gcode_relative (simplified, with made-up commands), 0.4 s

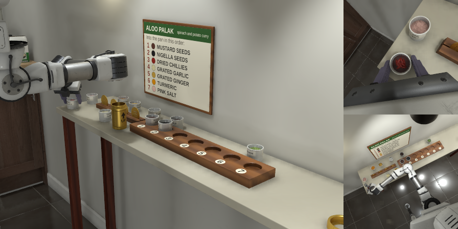R 590 505 33, 35 45 -82, 79 -61 0, 55. Camera 27 -1226 536, 51 81 -31, 85 -53 0

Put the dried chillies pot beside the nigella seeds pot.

G91 G1 X0.0 Y0.0 Z5.3 A0.0 B0.0 C0.0 S40.3
